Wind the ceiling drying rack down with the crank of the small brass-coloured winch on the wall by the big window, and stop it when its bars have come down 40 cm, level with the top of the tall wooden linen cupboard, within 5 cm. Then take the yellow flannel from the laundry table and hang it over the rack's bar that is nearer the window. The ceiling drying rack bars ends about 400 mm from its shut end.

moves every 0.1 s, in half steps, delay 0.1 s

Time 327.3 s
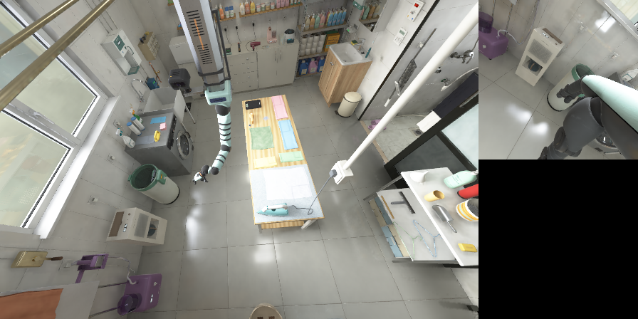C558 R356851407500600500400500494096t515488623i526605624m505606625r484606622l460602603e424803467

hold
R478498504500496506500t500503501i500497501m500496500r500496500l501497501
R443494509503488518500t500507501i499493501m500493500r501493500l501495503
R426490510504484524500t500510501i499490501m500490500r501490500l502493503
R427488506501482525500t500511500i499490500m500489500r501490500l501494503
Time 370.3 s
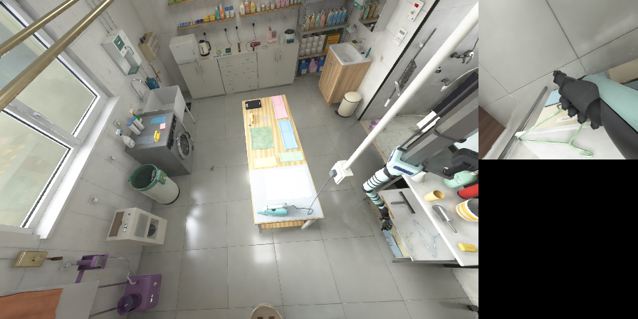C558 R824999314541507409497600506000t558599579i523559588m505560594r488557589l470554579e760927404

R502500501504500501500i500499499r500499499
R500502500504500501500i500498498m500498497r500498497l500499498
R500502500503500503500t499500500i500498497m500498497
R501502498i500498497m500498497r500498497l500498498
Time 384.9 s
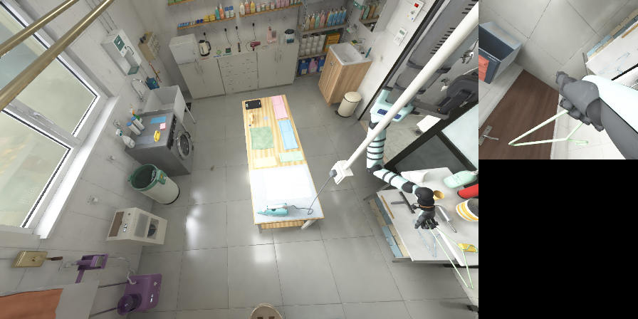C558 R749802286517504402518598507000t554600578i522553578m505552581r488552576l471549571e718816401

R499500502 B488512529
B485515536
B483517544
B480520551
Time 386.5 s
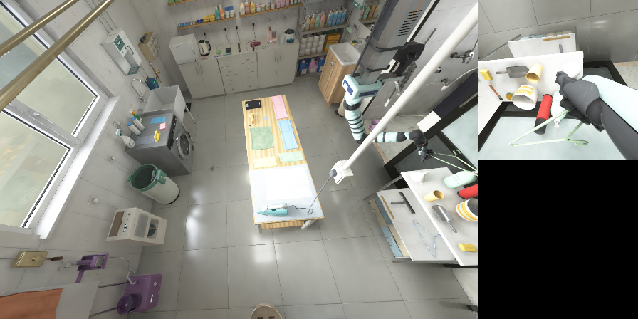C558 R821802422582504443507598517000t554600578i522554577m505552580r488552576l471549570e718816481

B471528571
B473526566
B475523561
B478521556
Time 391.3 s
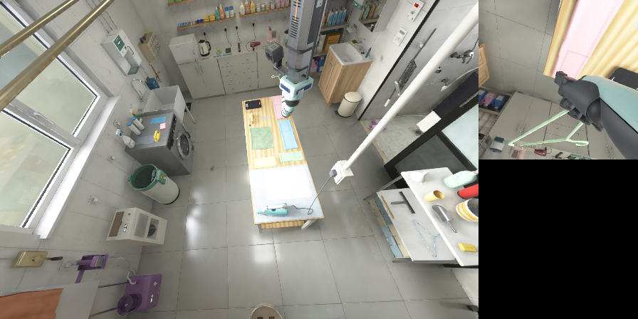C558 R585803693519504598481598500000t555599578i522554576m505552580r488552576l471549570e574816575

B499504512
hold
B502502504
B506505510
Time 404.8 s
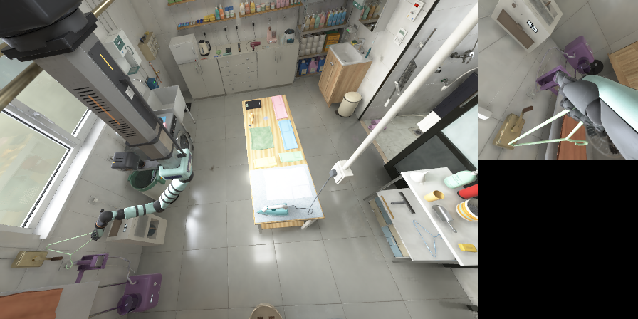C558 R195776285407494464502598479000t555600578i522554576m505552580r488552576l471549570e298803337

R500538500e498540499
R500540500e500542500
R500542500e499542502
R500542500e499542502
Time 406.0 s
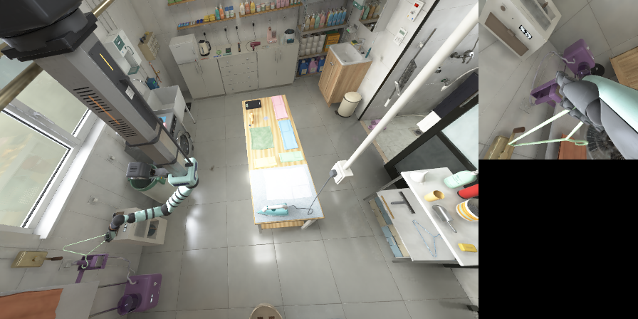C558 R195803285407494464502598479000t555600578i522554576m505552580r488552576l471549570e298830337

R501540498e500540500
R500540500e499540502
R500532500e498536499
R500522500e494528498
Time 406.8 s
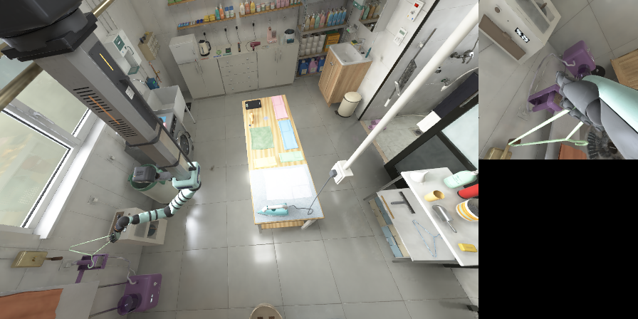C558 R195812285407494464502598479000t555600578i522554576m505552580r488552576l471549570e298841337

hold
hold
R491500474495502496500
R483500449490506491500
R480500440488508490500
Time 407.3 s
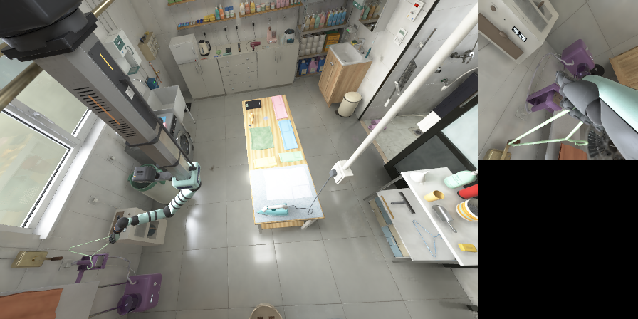C558 R193812280406496466505597475000t555600578i522554576m505552580r488552576l471549570e297837333

R479502442488508490500
R480502446491508489500
R480498445491506489500
R482500441488506490500i500500499m500500499
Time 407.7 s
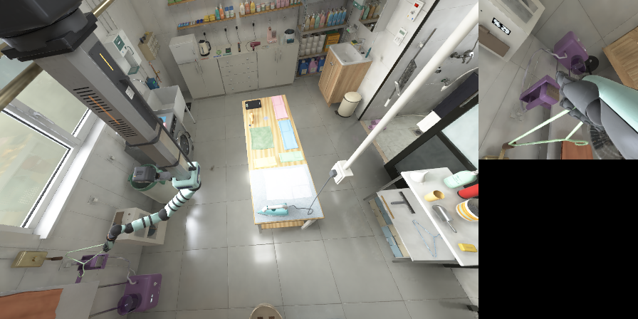C558 R188813267404501472510594467000t555600578i522554576m505552580r488552576l471549570e295826326

R482502447488506490500
R488500468493504494500
R497500489
hold
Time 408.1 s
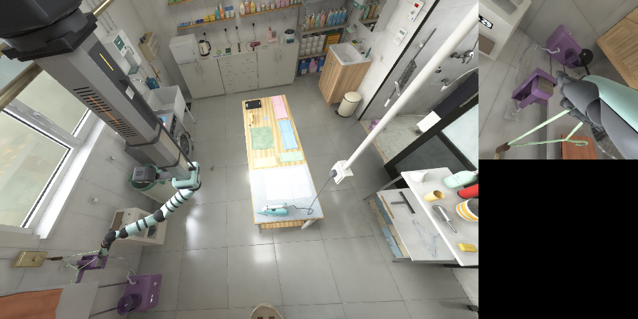C558 R185813260403503475513591462000t555600578i522554576m505552580r488552576l471549570e294817322

hold
R486494521504498501500
R474492540508498500500
R479494531t501499500
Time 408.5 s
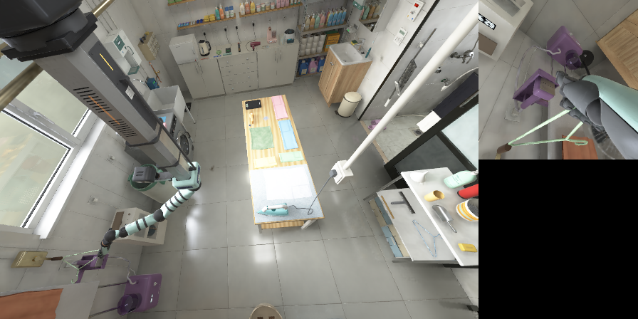C558 R183812265403504474513593465000t555600578i522554576m505552580r488552576l471549570e292816324

R490498507502500501500
hold
R496498499
R494498500
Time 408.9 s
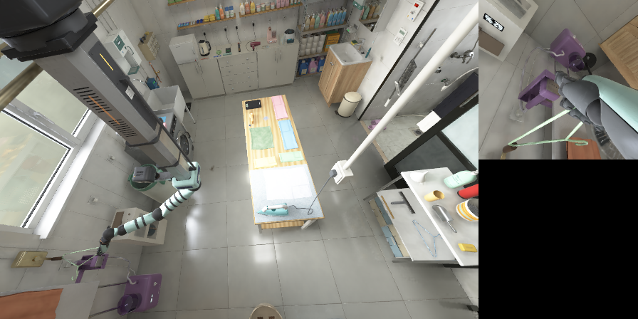C558 R181812266403504474513593466000t556599578i522554576m505552580r488552576l471549570e291815325

R492496500499500502500
R489494501
R486492506t499500500
R482492512504500501500
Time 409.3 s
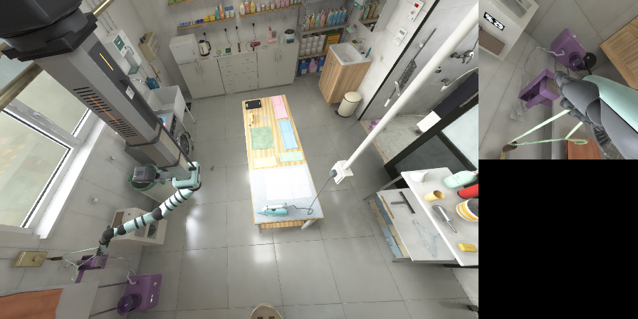C558 R181812266404504474513593466000t555599578i522554575m505552579r488552575l471549570e291814325

R477492516508498500500
R474490520510496501500i500500499m500500499r500500499
R471492521510494503500
R473496509507496504500t499501500
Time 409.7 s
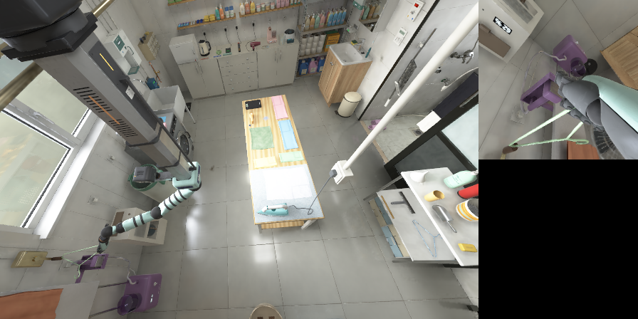C558 R180811269405507469516595474000t555599578i523554575m505552579r488552575l471549570e289812328

R476500495500500506500m500500499
R478500483496502507500
R480502482494504507500
R481500480492504506500
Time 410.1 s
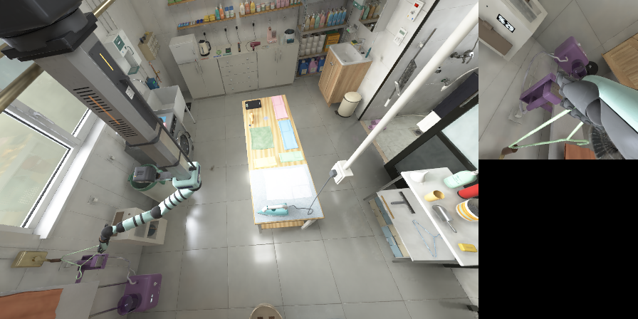C558 R180813267406505467514596474000t554600578i523554574m505553578r488552575l471549570e289812327

R481500478491504508500
R482498476491506508500t501500500
R482498476492506506500
R479494477492506506500
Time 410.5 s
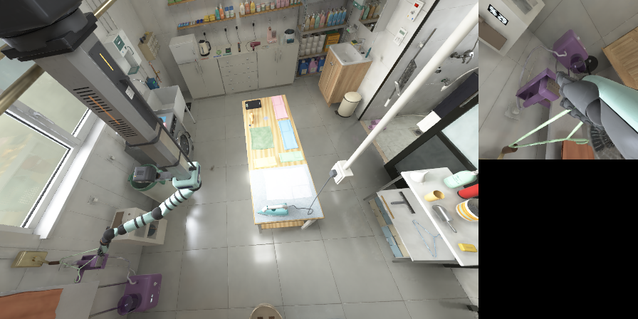C558 R180815262405501468511595470000t554600578i523554574m505553578r488552575l471549570e291813325

R479492479492506506500t501499500
R481492478490506505500
R481490478490506507500
R479490488
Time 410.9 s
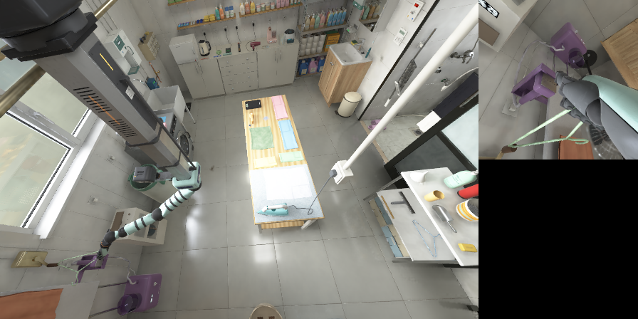C558 R181815257405497469509593464000t555600578i523554574m505553578r488552575l471549570e292813323

hold
hold
hold
R477488491495504505500
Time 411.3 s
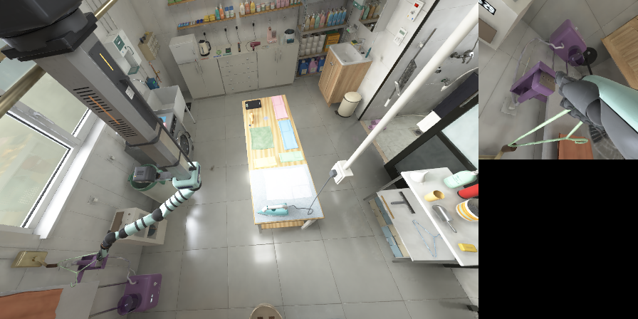C558 R181815257405497470508593464000t555599578i523554574m505553578r488552575l471549570e292813323

R478486481490506505500
R479484477488506505500
R479484479488506507500
R478484481488506507500
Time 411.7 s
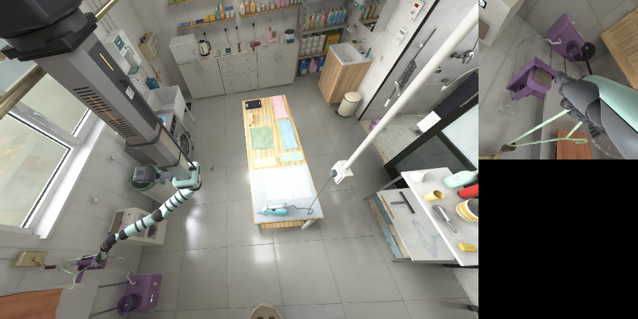C558 R181815252404493471506590457000t555599578i523554574m505553578r488552575l471549570e293812321

R478482481486508504500
R476478481486508504500
R476476483486506506500
R475476485486506506500
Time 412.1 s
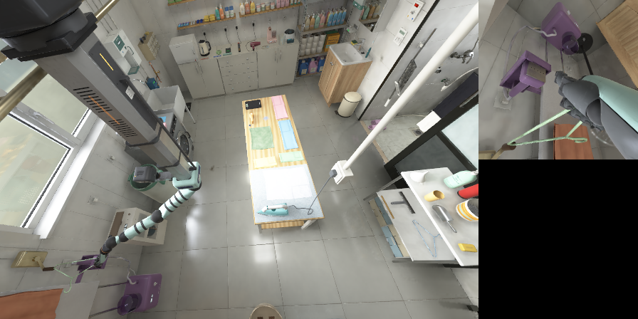C558 R182814247404490474505586450000t555599578i523554574m505553578r488552575l471549570e294809319

R477476485484506506500
R477472485482506505500
R474474488484506504500
R474476497488506505500
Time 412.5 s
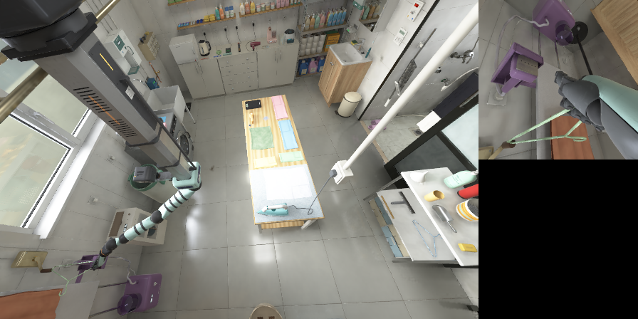C558 R183812242404488476504581442000t555599578i523554574m505553578r488552575l471549570e294807318

Ri500500499
R473484509
hold
R473482507
R472480502486506504500
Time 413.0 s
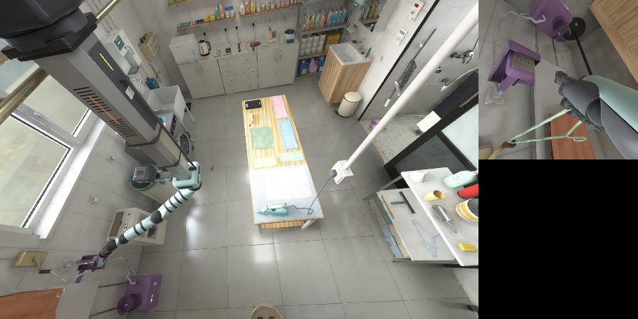C558 R183812242404488477504580441000t555599578i523555574m505553578r488552575l471549570e294807318

R472476496476506504500
R471474494470506502500
R470470496468506501500
R468472501472504502500
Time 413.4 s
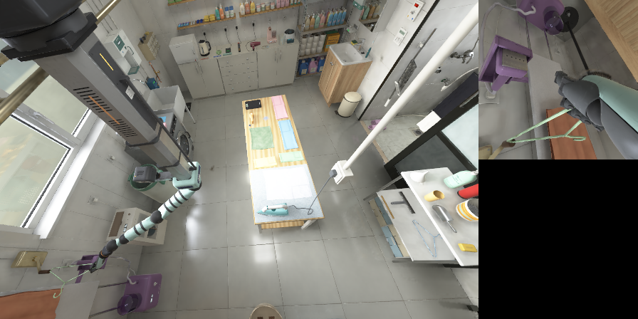C558 R183810239403486480505570429000t555599578i523555574m505553578r488552575l471549570e294807318

R467476505476504504500
R467476507478504504500
R467474507478506504500
R467470507474504503500
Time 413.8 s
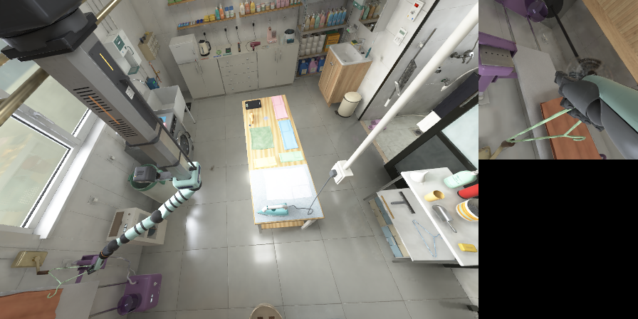C558 R183809238403485481507557418000t555599578i523555573m505553578r488552575l471549570e294809319

R467468507470504502500t501500500
R466464511476504504500
R465462513482506503500
R463460512486506504500
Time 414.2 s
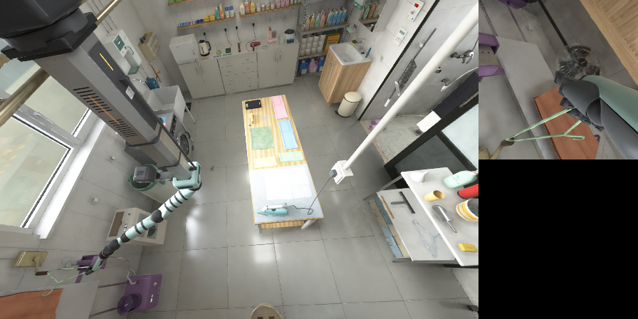C558 R183806236403484483509543410000t556599578i523555573m505552578r488552575l471549570e293809320

R463462512490508505500
R462468516494508507500
hold
hold
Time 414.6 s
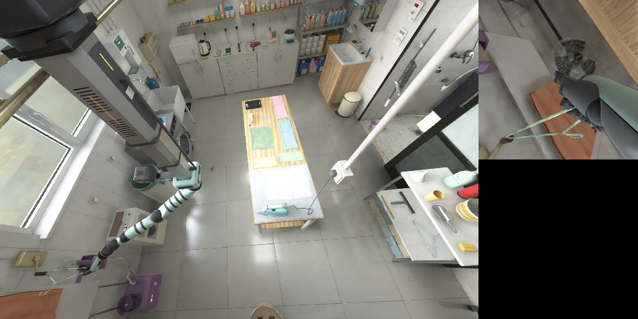C558 R184803236403484483509539408000t556599578i523555573m505552578r488552575l471549570e293808320

R462478516
R462480518498506508500
R459492526508502509500
R455506533518500511500
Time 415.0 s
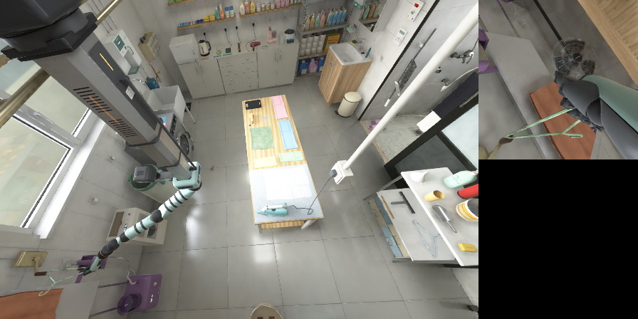C558 R183804237403485481511542410000t556599578i523555573m505552578r488552575l471549570e293809321

R459512528512502510500
R462510518502508507500i500500499
R465508515i500500499
R467506520497508503500
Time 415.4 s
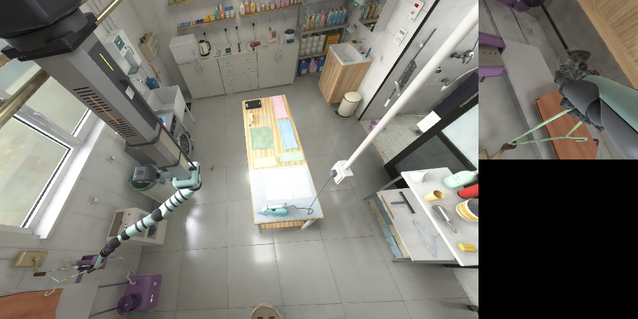C558 R182810239404483479511548413000t556599578i523555573m505553578r488552575l471549570e292812322

R468492516
R472476504496510501500m500500499
R473466501494510500500
R469466506
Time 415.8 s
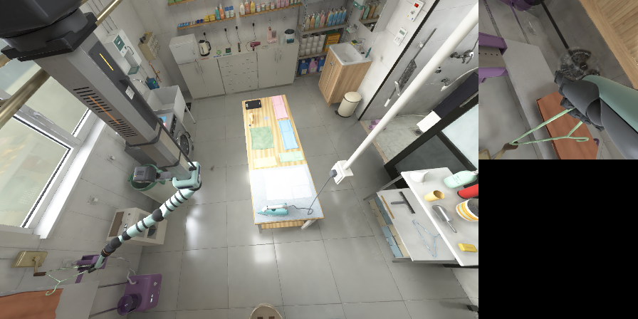C558 R182809238404482480510547412000t556599578i523555573m505553577r488552575l471549570e293812322

R468464512494508500500
R468462512
R466464511494508500500
R466464511493508502500
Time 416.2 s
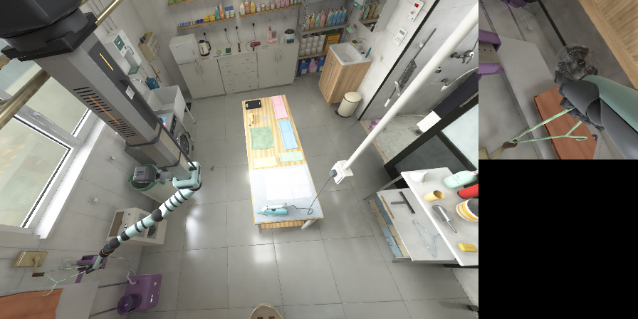C558 R183806238404483480511545411000t556599578i523555573m505553577r488552575l471549570e292810322

R465464513493508502500t501500500
R465466513493510502500
R465470513
hold
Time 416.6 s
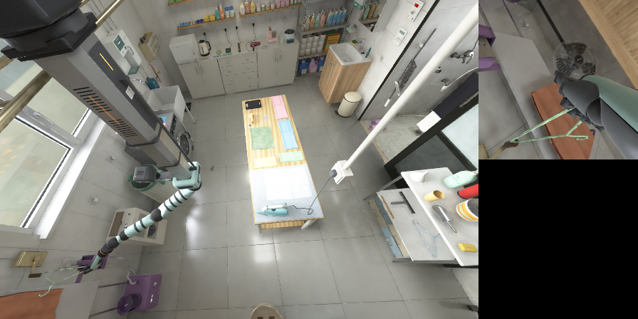C558 R182803238404482480510542410000t557599578i523555573m505553577r488552575l471549570e292809321

hold
hold
R465476513
R465472513496510501500
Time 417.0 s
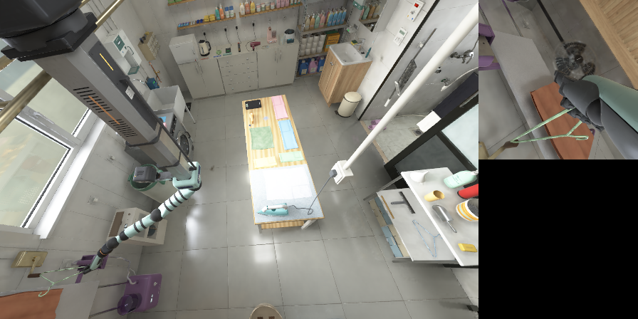C558 R182802238404482480510542410000t557599578i523555573m505553577r488552575l471549570e292808321

R465466513493510502500
R467466513493510502500
R467466513493510502500
R465468513
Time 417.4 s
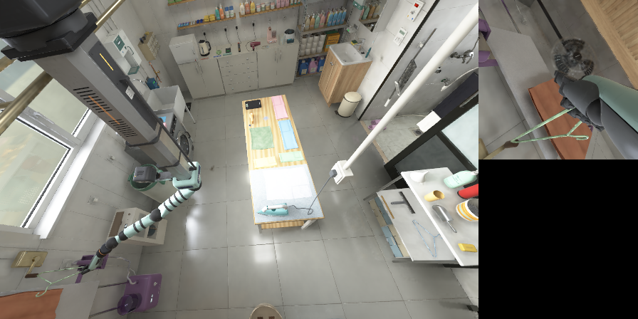C558 R182799237404480481510540409000t557599578i523555573m505553577r488552575l471549570e292808321

R465468513494512500500
R467466513492512500500
R467468513491512502500
R467470513494512500500
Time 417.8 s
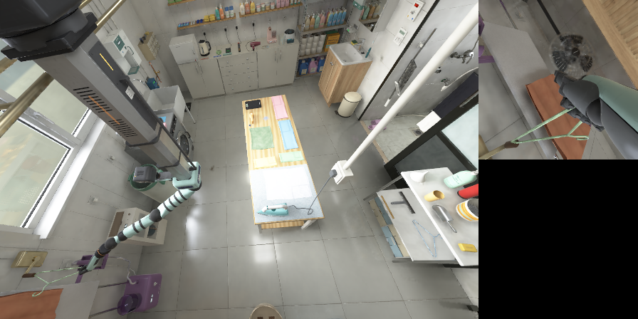C558 R182796237404479483508537407000t557599578i523555573m505553577r488552575l471549570e292806320

R466474515494512500500
hold
hold
R466482515498510499500
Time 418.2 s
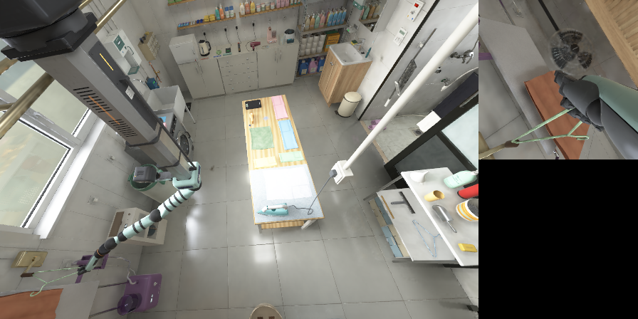C558 R182794237404479484507535407000t557599578i523555573m505553577r488552575l471549570e292806320

hold
hold
hold
R468478516494510498500
R469470514490512497500
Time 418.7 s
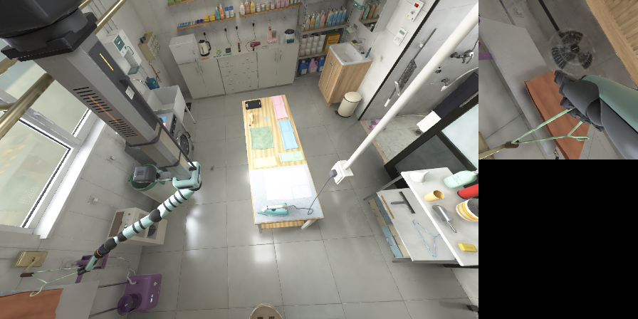C558 R182794237403479484507535407000t557599578i523555573m505553577r488552575l471549570e292806320

R467468513490514499500
R466468515490514499500
R468468518490512497500
R468468518490512497500
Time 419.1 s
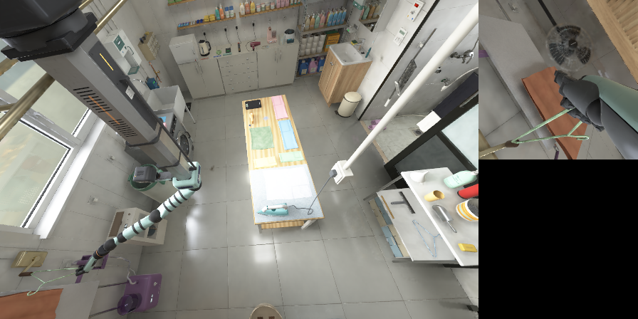C558 R182791236403479488506530405000t557599578i523555573m505553577r488552575l471549570e293805319

R468468516490512499500
R466468515490512497500
R466470517490514497500
R467470520490514497500
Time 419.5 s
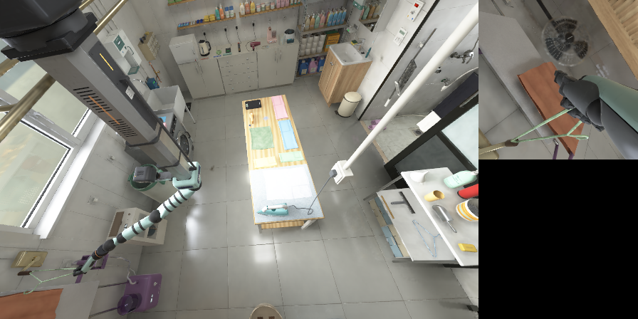C558 R183787236402480491504524403000t557599578i523555573m505553577r488552575l471549570e294803317

hold
R467482522
R467486522496510499500
hold
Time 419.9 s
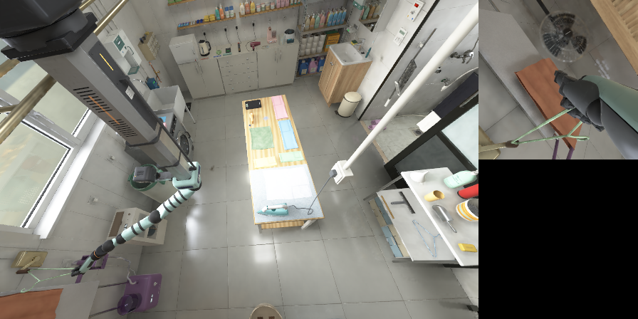C558 R183786236402480492503522402000t557599578i523555573m505553577r488552575l471549570e294803317

hold
R467480520495510496500
R468472518491512495500
R468470518489512495500
